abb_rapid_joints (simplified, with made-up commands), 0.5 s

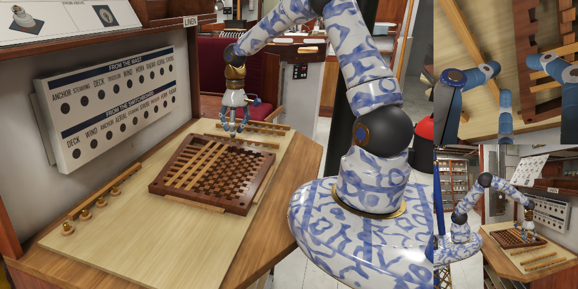R joints 51 34 29 97 -18 54 -57, 478 -239 79, 0 1 -100, 75 66 1, 41, tips 0 -16 147, 31 18 147, -30 17 147. Torso joints 549. Base. Camera 143 676 487, 37 -83 -43, -92 -39 -2
MoveAbsJ [51.2,34.0,28.7,96.6,-18.3,54.5,-57.1], v10, fine, tool0;
g_MoveTo 41.5;
Set_thumb [0.0,-15.7,147.4];
Set_index [30.7,18.1,146.9];
Set_middle [-30.3,17.4,146.9];
Set_torso [549.1];
Set_base [0.0,0.0,0.0];

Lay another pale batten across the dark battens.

MoveAbsJ [61.3,45.1,31.8,77.9,-24.0,63.9,-94.4], v300, fine, tool0;
g_MoveTo 41.8;
Set_thumb [0.0,-15.7,146.4];
Set_index [30.6,18.0,147.0];
Set_middle [-29.9,17.1,146.9];
Set_base [0.0,-0.1,0.0];
